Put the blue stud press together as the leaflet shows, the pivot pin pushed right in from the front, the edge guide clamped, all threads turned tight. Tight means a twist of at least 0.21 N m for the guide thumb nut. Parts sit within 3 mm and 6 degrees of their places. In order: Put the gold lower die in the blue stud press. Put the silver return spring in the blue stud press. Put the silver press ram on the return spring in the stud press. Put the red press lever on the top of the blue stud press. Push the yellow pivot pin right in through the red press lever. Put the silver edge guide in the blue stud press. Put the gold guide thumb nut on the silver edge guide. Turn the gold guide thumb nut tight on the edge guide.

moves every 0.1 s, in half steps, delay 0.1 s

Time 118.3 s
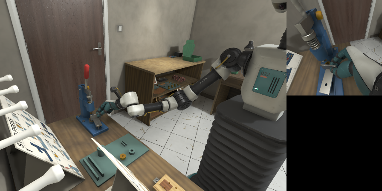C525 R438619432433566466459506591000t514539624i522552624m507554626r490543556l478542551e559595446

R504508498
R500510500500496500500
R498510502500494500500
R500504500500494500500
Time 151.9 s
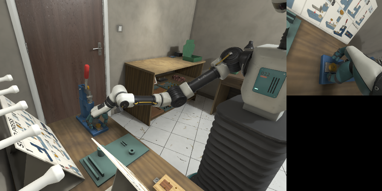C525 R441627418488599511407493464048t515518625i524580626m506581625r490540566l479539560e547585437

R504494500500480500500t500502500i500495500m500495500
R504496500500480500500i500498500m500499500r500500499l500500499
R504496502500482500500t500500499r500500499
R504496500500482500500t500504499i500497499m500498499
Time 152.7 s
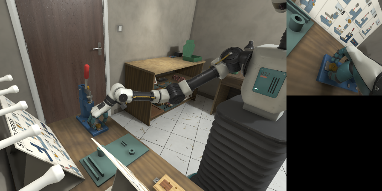C525 R441627418486599508419493441034t515522624i524571625m506572625r490540566l479539559e545583441

R504496500498484500500
R504496500500486500500
R502496500500490500500
R504496500500492500500
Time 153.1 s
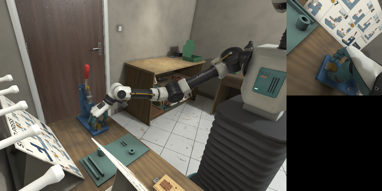C525 R441627418485599506427493432035t515522624i524572625m506572625r490540566l479539560e544581442

hold
R504494500
hold
hold
R502496500500502502500t500502500i500499500m500498500
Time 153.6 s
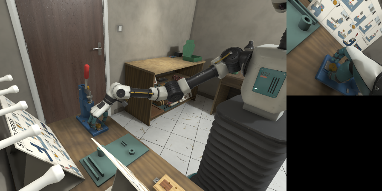C525 R441627418485599506429493430035t515522624i524572625m506572625r490540566l479539560e544580443

R502494502500506502500t500505500i500496500m500495500
R504496500500508500500
R504496500500510500500t500504500i500496500m500495500
R504496498500518500500t500503499i500499500m500498499r500500499
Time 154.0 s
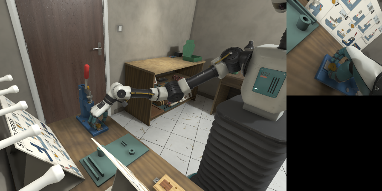C525 R441627418485599506427493432028t515526624i524569625m506568625r490540566l479539560e544581443

R502494498500526500500t501513497i499495499m500495498r500500498l500501498
R502494498500532500500t502521493i499491497m500491496r500500497l501500497
R502494498500534502500t502522493i499491497r500500497l501500497
R502494496500534502500t504532486i498486495m499487494r500500497l501501497
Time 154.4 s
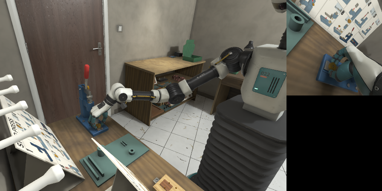C525 R441627418486599509417493444021t514529624i523565625m506565624r490540565l479539558e546583441

R502494496500534502500t506533485i498485495m499486494r500500497l501500497
R500494496500536500500t507535484i498484495m499484494r500500497l500500498
R500492498500536500500t509534485i498484495r500500497l500500498
R500492498500536500500t510534484r500500497l500500498
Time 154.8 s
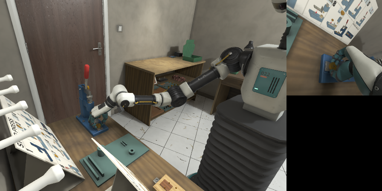C525 R441627418488599511406493466017t511531623i524564624m506564624r490540561l479539555e548586437

R500494498502536502500t512535484m500484493l500501498
R500494498502536502500r500501498l500501498
R500494500500536502500t514536483
R500494500500536500500
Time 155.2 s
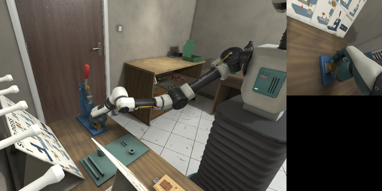C525 R441627418491599514401493489017t508531623i524562624m507563624r490540558l479540552e548586432

R500494500500536500500t516536483r499501499l500501499
R502494498500538500500
R502494500500534500500
R502494500500522500500t518536482m497484492r500502499
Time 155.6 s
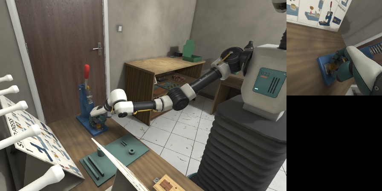C525 R441627418495599515401493513017t508531623i524561624m508563624r490541557l478541551e546583426

hold
R502492500502504500500
Rt519536482
hold
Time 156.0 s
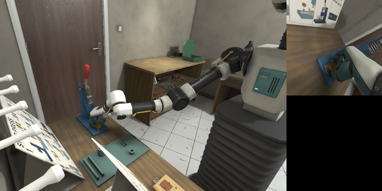C525 R441627418496599516403493522016t508531623i524562624m505563624r490543556l478541551e545582423

hold
Rt511520494i498493498m500492497
Rt499500500i500499500m501500500
Rt499498500i500502500m500502500
R502494498t500496500i500504500m500504500
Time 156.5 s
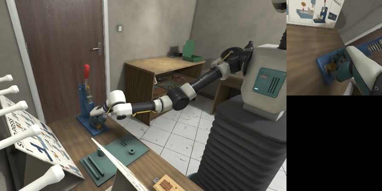C525 R441627418497599517403493523019t508529624i524563625m505564624r490543556l478541551e545582423

Rt503492500i500508500m500508500r500499502l500499501
Rt506492501m501507501r500497503l501497503
Rt507495501i500504501m501504501r500498506l501498505
Rt504499501r500499504l500499503
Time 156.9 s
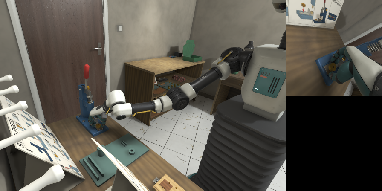C525 R441626418497599516403493523034t511521624i524570625m505571625r490541558l479539553e545581423

Rt502501500l500500502
Rt501502500i499500500r500500502l500501503
hold
Rr500500502l500501503
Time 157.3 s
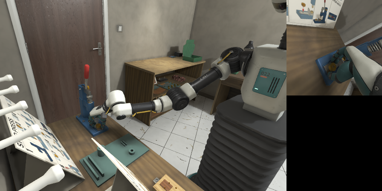C525 R441626418497599516403493523035t515521624i524571625m506571625r490541562l478539557e545581423

Rr500500502l500500502
R504496500500498500500i500501500m500501500r500500502
R504496500500488500500r500500502
R504496500500478500500l501499500
R504496502500468500500t500499500
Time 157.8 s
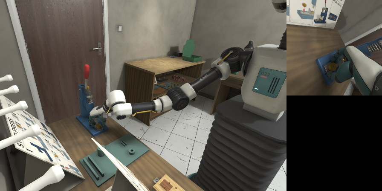C525 R441626418496599516402493521034t515522624i523571625m506572625r490540565l478540559e545582423

R504496502500462500500
R504496502500460502500
R504494500498460502500
R504496500498460500500
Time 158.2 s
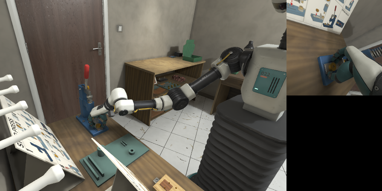C525 R441626418492599515400493496035t515522624i523572625m506572625r490540566l479539559e547585430

R504496500500460500500
R504494500500460500500
R504494500500460500500
R504494500500460500500
